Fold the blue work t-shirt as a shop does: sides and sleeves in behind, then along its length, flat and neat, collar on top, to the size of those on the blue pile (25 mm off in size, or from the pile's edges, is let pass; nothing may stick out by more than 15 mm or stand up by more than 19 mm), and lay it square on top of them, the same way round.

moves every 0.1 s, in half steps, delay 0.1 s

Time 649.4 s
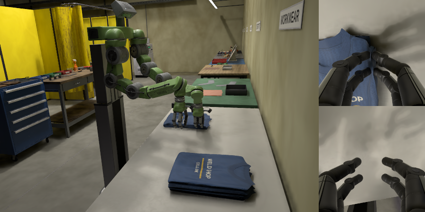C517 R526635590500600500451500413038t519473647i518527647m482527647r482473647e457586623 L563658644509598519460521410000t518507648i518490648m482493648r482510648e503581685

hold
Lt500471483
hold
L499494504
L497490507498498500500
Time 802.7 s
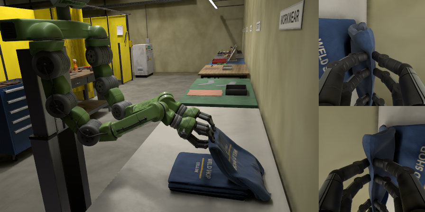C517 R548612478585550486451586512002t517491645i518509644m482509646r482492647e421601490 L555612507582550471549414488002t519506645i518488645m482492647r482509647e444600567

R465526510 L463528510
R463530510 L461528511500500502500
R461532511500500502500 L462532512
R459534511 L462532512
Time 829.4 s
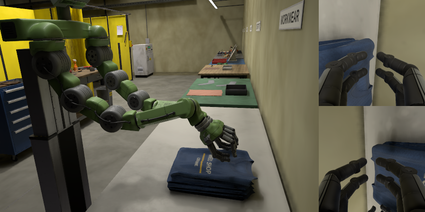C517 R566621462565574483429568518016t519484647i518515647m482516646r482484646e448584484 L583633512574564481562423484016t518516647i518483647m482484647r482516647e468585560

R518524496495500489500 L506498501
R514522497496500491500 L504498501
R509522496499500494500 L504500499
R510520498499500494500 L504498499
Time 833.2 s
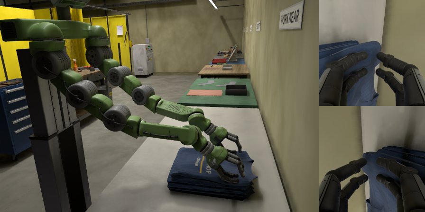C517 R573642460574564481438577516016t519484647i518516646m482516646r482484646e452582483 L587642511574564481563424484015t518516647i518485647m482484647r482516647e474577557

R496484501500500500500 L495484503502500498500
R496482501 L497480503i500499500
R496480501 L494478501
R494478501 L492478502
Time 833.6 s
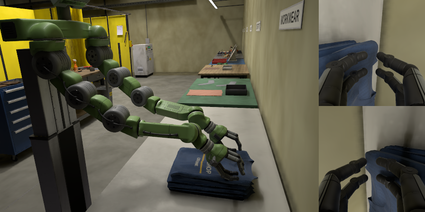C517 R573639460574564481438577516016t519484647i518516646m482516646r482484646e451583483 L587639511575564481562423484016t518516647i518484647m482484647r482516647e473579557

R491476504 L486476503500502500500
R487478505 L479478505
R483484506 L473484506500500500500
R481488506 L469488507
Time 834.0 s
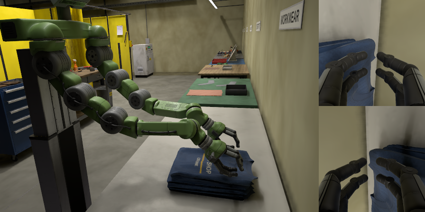C517 R572635461574564481438577516016t519484647i518516646m482516646r482484646e449585484 L584635512574564481562423483016t518516647i518484647m482484647r482516647e469583559

R481490506 L465492508
R481494506 L464492506
R479496507 L462496506
R479496507 L462496506
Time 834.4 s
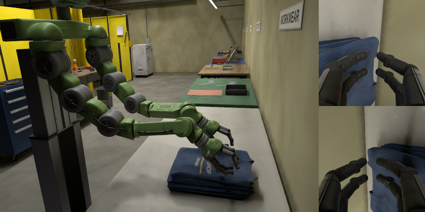C517 R568633462574564481438577516016t519484647i518516646m482516646r482484646e445588484 L577633513574564481562423483016t518516647i518484647m482484647r482516647e463589562

R477498507 L461498507
R479498509 L461500507
R479500509 L463502508
R479504507 L465502508
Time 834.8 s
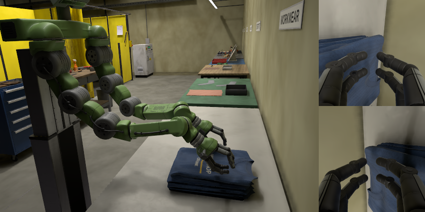C517 R564633463574564481438577516016t519484647i518516646m482516646r482484646e441592485 L569633514574564481562423483016t518516647i518484647m482484647r482516647e455595564

R481504506 L464504506
R483504506 L468506505
R483510506 L472510504
R485514505 L475516506
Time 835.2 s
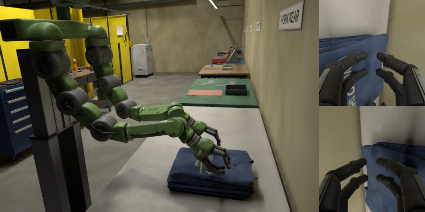C517 R560635464574564481438577516016t519484647i518516646m482516646r482484646e437594486 L562635515574564481562423483016t518516647i518484647m482484647r482516647e449598567

R491518504 L482518504
R494518501 L490520502
R498516500 L496516501
R498514500 L498516500
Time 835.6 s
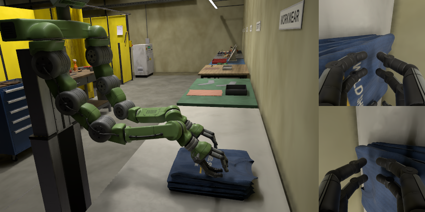C517 R558639465574564481438577516016t519484647i518516646m482516646r482484646e435595486 L559639516574564481562423483016t518516647i518484647m482484647r482516647e446600568

R498514500 L498512500
R496512501 L498510500
R498506500 L498508502
R498504500
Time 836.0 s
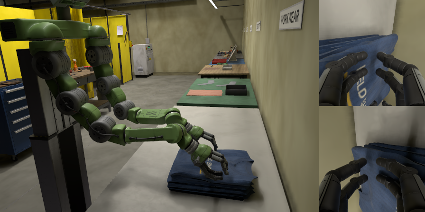C517 R559642465574564481438577516016t519484647i518516646m482516646r482484646e435596486 L559641516574564481562423483016t518516647i518484646m482484647r482516647e446600568

hold
L498500500
hold
Ri500501500
hold
Ri500502501 Li500499501
hold
Rm500500501
hold
L500500500
hold
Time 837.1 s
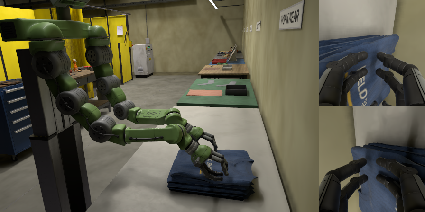C517 R559642465574564481438577516016t519484647i518516647m482516647r482484646e435596486 L559642516574564481562423483015t518516647i518485647m482484647r482516647e446600568

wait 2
R498498500i500502500m500501500
R498496500 L498496502i500498500
R498494500 L498494502
R500490502m500501499 L500492500
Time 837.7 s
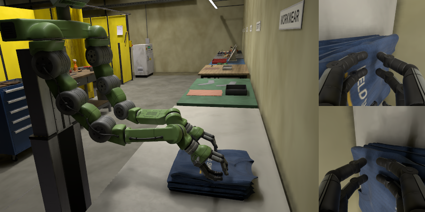C517 R558642465574564481438577516017t519484647i518516646m482516647r482484646e435596486 L559642516574564481562423483015t518516647i518484647m482484647r482516647e446600568

R500488502m500500499 L500490500
R500486500 L498486500
R498484500i500499500 L498484500
R498482500 L498482500i500501500
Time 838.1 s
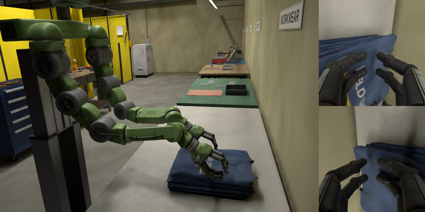C517 R559640465574564481438577516018t519484647i518517647m482516646r482484646e435595486 L559640516574564481562423483016t518516647i518483647m482484647r482516647e446600568

R496482501 L496478501
R494478501 L494478501
R489480505 L490482502
R485482505 L486484503
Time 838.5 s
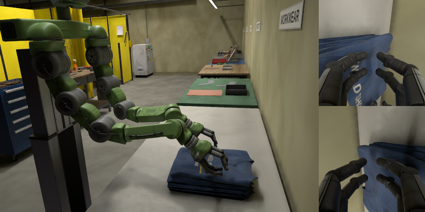C517 R558636465574564481438577516017t519484647i518516647m482516646r482484646e435595486 L559636516574564481562423483016t518516647i518484647m482484647r482516647e446600568

R479488507 L482486504
R477488507 L479488505
R473494508 L477494505
R473494508 L477496505
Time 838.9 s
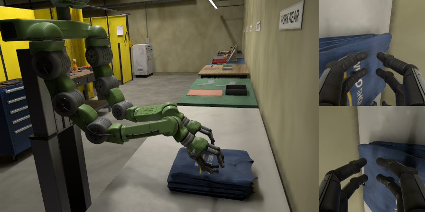C517 R554634466574564481438577516017t519484647i518516647m482516646r482484646e431597487 L555634517574564481562423483016t518516647i518484647m482484647r482516647e444601569

R472498510 L475498506
R472500510 L477500505
R473502508 L477504507
R477504507 L479506505
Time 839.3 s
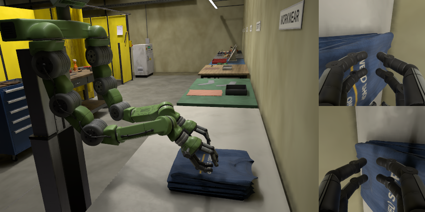C517 R548633468574564481438577516017t519484647i518516647m482516646r482484646e426600488 L550634518574564481562423483016t518516647i518484647m482484647r482516647e440603571

R479510507 L480510504
R483512506 L484512503
R487516505 L488516503
R493516504 L492518502
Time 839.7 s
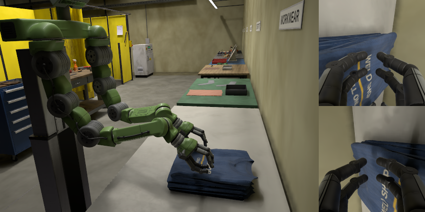C517 R545636469574564481438577516017t519484647i518516647m482516646r482484646e421602489 L547636519574564481562423483016t518516647i518484647m482484647r482516647e437604573

R494518501 L496516501
R496516501 L498514500
R498514500 L498512500
R498512500 L498512500
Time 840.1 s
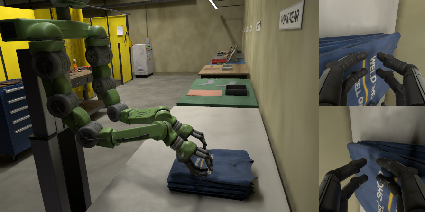C517 R544640469574564481438577516017t519484647i518516647m482516646r482484646e420602489 L547640519574564481562423483015t518516647i518484647m482484647r482516647e436604573

R498508500 L498510500
R498506500 L498508500
R498504500
L498502502
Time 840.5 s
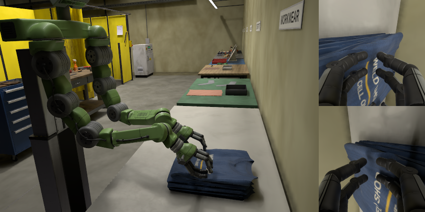C517 R544642469574564481438577516016t519484647i518516646m482516646r482484646e420602489 L546642518574564481562423483015t518516647i518485647m482484647r482516647e436605573

L498502502i500499500
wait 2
Li500498500
Ri500501500
hold
L498498500i500497501
hold
R500496502i500502501 L498496500
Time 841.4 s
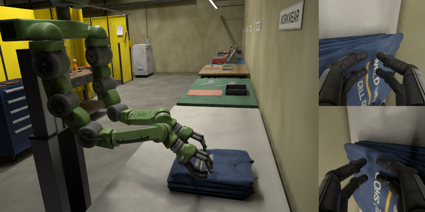C517 R544642469574564481438577516016t519484647i518515646m482516646r482484646e420602489 L546642519574564481562423483015t518516647i518485646m482484647r482516647e436605573

R500494502 L498494500498500500500
R498490500500502500500 L498490500
R498488500 L498486500
R498484500 L498484500
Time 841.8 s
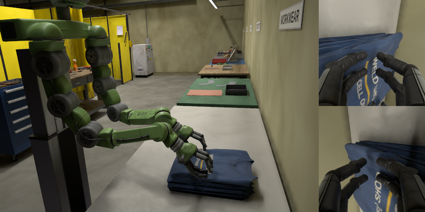C517 R544641469574564480438577516017t519484647i518517647m482516646r482484646e420602489 L546641519574564480562423484016t518516647i518483647m482484647r482516647e436605574

R498482500i500499500 L498482500i500500501
R498482500 L498480500i500501500
R493480504 L494478501
R487478505 L490478502
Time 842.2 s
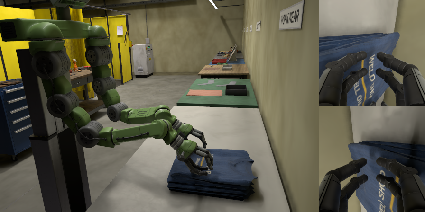C517 R544637469574564480438577517017t519484647i518516647m482516646r482484646e421602489 L546637519574564480562423484017t518516647i518483647m482484647r482516647e436604574

R481482506 L486482503
R477486507 L484486503
R473490508 L482490504
R471492508 L483492506
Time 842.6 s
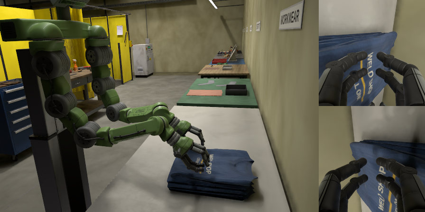C517 R540634471574564480438577517016t519484647i518516647m482516646r482484646e417603490 L544634519574564480562423484016t518516647i518484647m482484647r482516647e434604574

R469496509 L479494507
R467496509 L479496505
R467496509 L479498505
R467500509 L479502505
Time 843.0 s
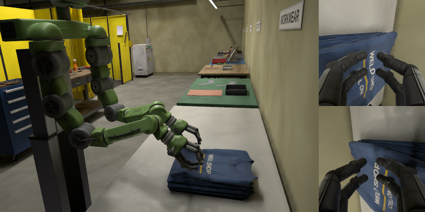C517 R534633472574564480438577517016t519484647i518516647m482516646r482484646e412604490 L540633520574564480562423484016t518516647i518484647m482484647r482516647e431605576

R468502511 L479502505
R470504511 L479504505
R473506508 L482504504
R475508508 L485508505
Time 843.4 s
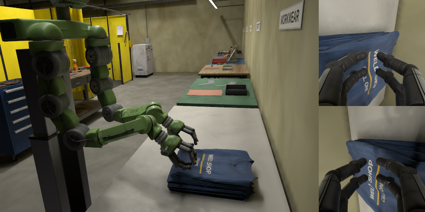C517 R527634474574564480438577516016t519484647i518516647m482516646r482484646e405605491 L535634521574564480562423484016t518516647i518484647m482484647r482516647e428606578

R479512507500500502500 L487514505
R483516506 L488518503
R488520503 L492518502
R494520501 L494518501
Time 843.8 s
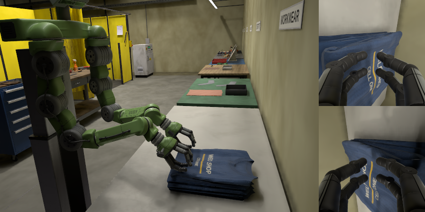C517 R523637476573565480437576517016t519484647i518516647m482516646r482484646e401606491 L533637521574564480562423484016t518516647i518484647m482484647r482516647e425607579

R498516500 L498516500
R498512500 L498514500
R498512500 L498510500
R498510500 L498508500
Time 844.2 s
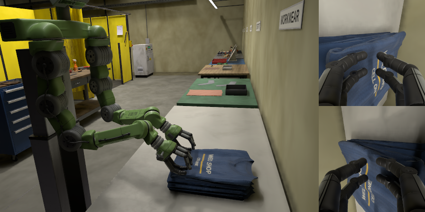C517 R523641476573565480437576517016t519484647i518516647m482516646r482484646e400607491 L533641522574564481562423484016t518516647i518484647m482484647r482516647e425607580

R498506502 L498506500
R498502502 L498504502
Ri500501500
R498500500
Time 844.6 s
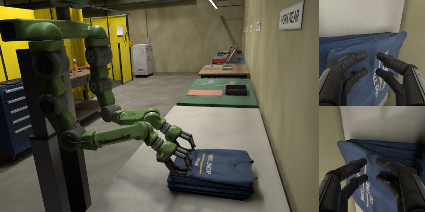C517 R523642476573565480437576517015t519484647i518515647m482516646r482484646e400607491 L533642522574564480562423484016t518516647i518484647m482484647r482516647e425607580

hold
Ri500502500
hold
Ri500503500
hold
hold
R500500500
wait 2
Rm500500501
Ri500502501
hold
R498498500500500498500 Li500500499
R498496500 L500496500
R498492500500498498500 L500492500
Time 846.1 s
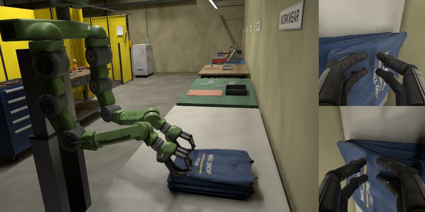C517 R523642475574565480437576516017t519484647i518516647m482516647r482484646e400607491 L533642522574564480562423484015t518516647i518484647m482484647r482516647e425607580

R498486500 L500486500i500499500
R498482500 L498482500i500499501
R498478500i500499500 L498478500
R498476500 L498476500
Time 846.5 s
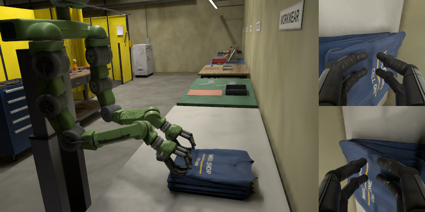C517 R523640476574564481438577516018t519484647i518517647m482516647r482484646e400607491 L533640522574564480562423484016t518516647i518484646m482484647r482516647e425607580

R498476500 L498476500
R500476500 L498478500
R500480502 L498480500
R498484502 L498484500
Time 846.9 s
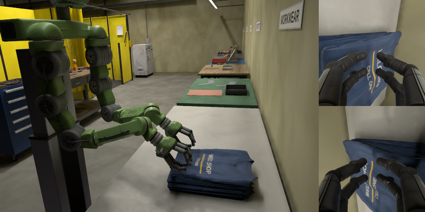C517 R523635475574564481438577516017t519484647i518516647m482516647r482484646e400606491 L533635522574564480562423484016t518516647i518483647m482484647r482516647e425607579

R498488500 L498490502
L498494502
hold
hold
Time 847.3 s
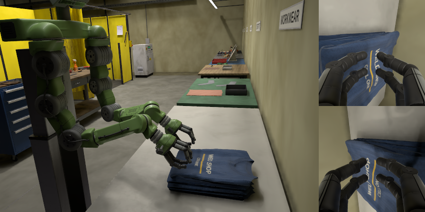C517 R523633475574564481438577516017t519484647i518516647m482516647r482484646e401606491 L533633522574564480562423484016t518516647i518483647m482484647r482516647e426606579

hold
R498496500t500495500i500505500m500505500r500495501 L500496500t500506500i500495500m500494500r500506500
R498494500t500489500i500511500m500511500r500489501 L500494500t500511500i500490500m500489500r500511500
R498490500500500502500t500485500i500516500m500516500r500484500 L500492500500498502500t500516500i500485500m500484500r500516500
R498488500501500504500t500483500i500518500m500518500r500482500 L498488500t500517500i500482500m500482500r500518500
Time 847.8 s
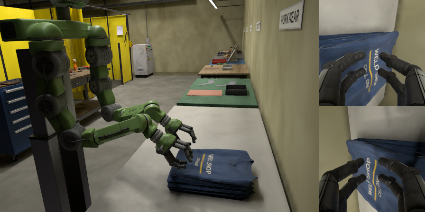C517 R523632475574564481438577516030t519477647i518522647m482522647r482478647e401606491 L533632522574564481562424484029t518523647i518478647m482478647r482522647e426606579

R500482500501500506500t500482500i500519500m500519500r500481500 L500482500501500504500t500518500i500481500m500481500r500519500
R498480500501500506500t500482500i500519500m500519500r500481500 L500480500501500506500t500518500i500481500m500481500r500519500
R500476500502500508500t500482499i500519499m500519499r500481499 L502476500502500508500t500518500i500481500m500481500r500519500
R500474500502500508500t500482499i500519499m500519499r500481499e524498499 L502472502504500509500t500518500i500481500m500481500r500519500
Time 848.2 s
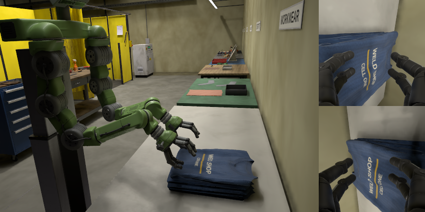C517 R523629475572567482435574517074t519455647i518544647m482544647r482456647e403605491 L533629521572567482565426484073t518545647i518456647m482456647r482544647e428605578

R500468500504500509500t500483499i500519499m500519499r500481499e528496498 L504468501504500509500t500518499i500481499m500481499r500519499
R500466498505500511500t500482500i500519500m500519500r500481500e532492497 L504468499503500512500t500518499i500481499m500481499r500519499
R500462498503500512500t500486501i500515500m500516500r500484500 L504464499503500512500t500513500i500484499m500485499r500515499e530486479
R500464500503500514500i500509500 L504462499503500514500e536488478
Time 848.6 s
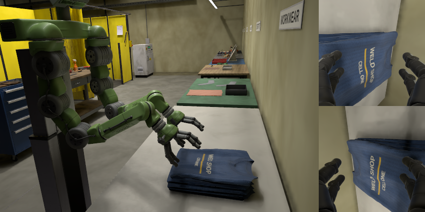C517 R523623475566573483430569518120t519432646i518568647m482568647r482432647e408604491 L534623521566573483571432482120t518568646i518432647m482432647r482568647e433603575

R500462500503500514500t500497500 L504460501503500514500t500503500i500496500r500504500
R502458498503500516500t500498499 L506458501505500513500t500502500
R502460498503500516500t500499499 L506460501505498515500t500501500
R504460499503500516500 L506460499503498516500
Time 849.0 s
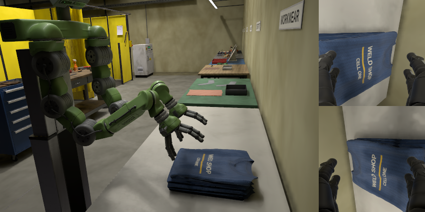C517 R524615475559580485423560520126t519426647i518574646m482575647r482426647e417600490 L536615521559579485577439480126t518574647i518425646m482426646r482574646e440600570

R503460497504500518500 L506460499504500518500
R505460497504500518500 L508460500504500518500
R505460497505500515500 L508460500503500516500
R508462498505500515500 L508462500503500516500
